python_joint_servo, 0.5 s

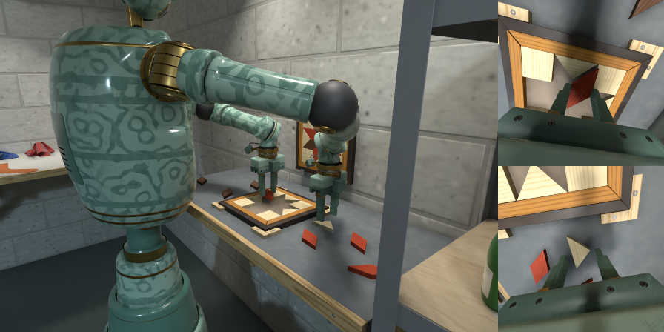R joints 74 57 -98 99 -128 81 -72, 430 -319 901, 0 0 -100, 100 8 0, 50. L joints 72 -3 -96 74 99 -96 19, 407 -78 909, 0 0 -100, 100 -1 0, 38. Torso joints 413. Base. Camera -226 -869 1275, 55 79 -26, 81 -58 -2
right.servo_j([1.299, 0.997, -1.711, 1.729, -2.238, 1.407, -1.257])
right.gripper.move(0.050)
left.servo_j([1.264, -0.057, -1.673, 1.294, 1.732, -1.676, 0.331])
left.gripper.move(0.038)
torso.move(0.413)
base.move(0.000, 0.000, 0.000)

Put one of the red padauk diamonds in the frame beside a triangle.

right.servo_j([1.283, 0.996, -1.708, 1.723, -2.238, 1.385, -1.251])
left.servo_j([1.254, -0.056, -1.675, 1.288, 1.720, -1.666, 0.324])
left.gripper.move(0.036)
